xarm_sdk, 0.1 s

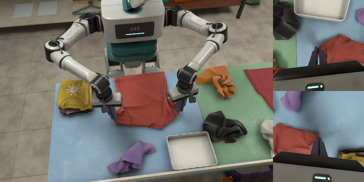R 543 -154 56, 0 13 -99, -17 -98 -13, 3. L 544 172 55, 0 0 -100, 26 -96 0, 7. Base. Camera 1194 -113 1115, -60 7 -80, 12 99 -1
right.set_servo_cartesian([543.2, -153.8, 55.7, -172.6, 1.2, -9.6])
right.set_gripper_position(17)
left.set_servo_cartesian([543.7, 172.2, 55.1, 179.9, -0.1, 15.3])
left.set_gripper_position(45)
base.move(0.0, 0.0, 0.0)

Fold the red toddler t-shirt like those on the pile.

right.set_servo_cartesian([544.1, -157.4, 56.9, -172.4, 1.4, -9.5])
right.set_gripper_position(0)
left.set_servo_cartesian([543.7, 174.2, 56.8, 179.9, -0.1, 15.0])
left.set_gripper_position(52)
